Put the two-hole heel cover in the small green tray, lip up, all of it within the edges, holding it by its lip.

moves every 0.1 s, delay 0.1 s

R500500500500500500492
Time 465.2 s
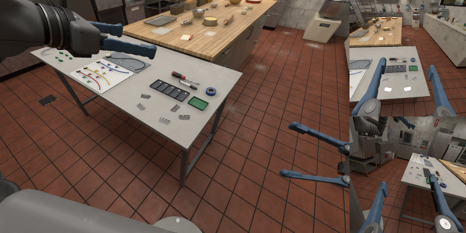C548 R577589300415517549541463584124e619618196 L475540354559539571572514432124e366559301

R495502506498501499500
R487506515496502497484
R475512528493503494500
R466517539490504492476
R460520547488505490500e517494549
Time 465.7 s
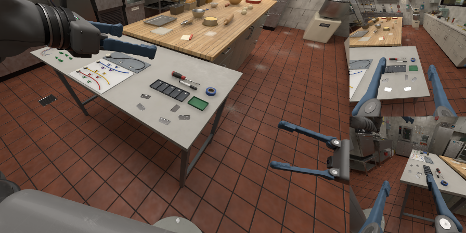C548 R573591305416522550541466585109e621618200 L475540354559539571572514432124e366559301

R457521550488506489492e515494560
R456521551488507489500e509495567
R456521551487507489492e503494573
R457521551487507489500e495495577
R457521551487507489492e487494580
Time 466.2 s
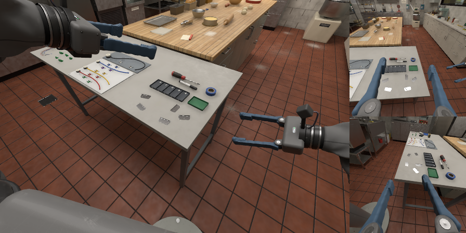C548 R553601328425545549543477587084e627615225 L475540354559539571572514432124e366559301

R457521551488507488500e479493580
R456521550488507488495
R456521550487507488500
R456520550487506489500
R456520551487506489500
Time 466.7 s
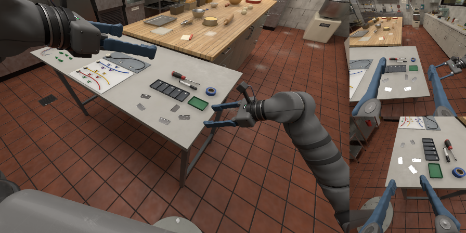C548 R534610350439565545548486586071e618612260 L475540354559539571572514432124e367559301

R455520550488506489500
R455521550488507489500e455464565
R456521550488507489500e454456561
R457523549487507488500e451450558
R458525549487506489500e440453551
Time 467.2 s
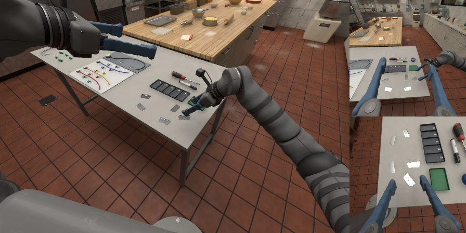C548 R515620372454581535554495584071e600599289 L475540354559539571572514432124e367559301

R462527544489506490500
R468528538491505491500
R475526528494504493500
R482522519
R489515512
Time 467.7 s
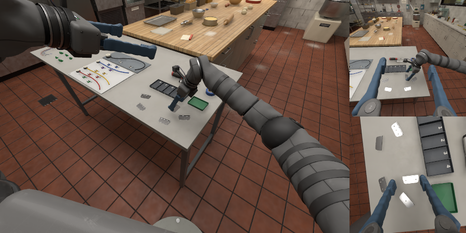C548 R501631389467591524559501581071e574583306 L475540354559539571572514432124e367559301

R494509506
R497505503
hold
hold
hold
